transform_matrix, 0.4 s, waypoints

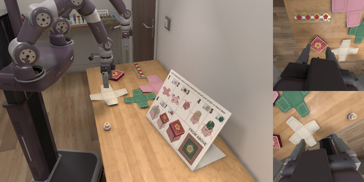R 345 62 175, 0 0 -100, 0 -100 0, 94. L 392 448 226, -1 0 -100, 16 -99 0, 54. Base. Camera 622 -1034 835, -9 83 -55, 99 10 -1
right matrix: 1.000 0.000 -0.001 0.345 0.000 -1.000 -0.002 0.062 -0.001 0.002 -1.000 0.175; gripper: 0.094
left matrix: 0.987 0.160 -0.006 0.392 0.160 -0.987 -0.003 0.448 -0.006 0.002 -1.000 0.226; gripper: 0.054
base: 0.000 0.000 0.000

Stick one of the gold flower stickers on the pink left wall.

right matrix: 1.000 0.000 -0.001 0.345 0.000 -1.000 -0.001 0.063 -0.001 0.001 -1.000 0.175
left matrix: 0.700 0.714 -0.001 0.438 0.714 -0.700 0.002 0.436 0.001 -0.003 -1.000 0.125; gripper: 0.052
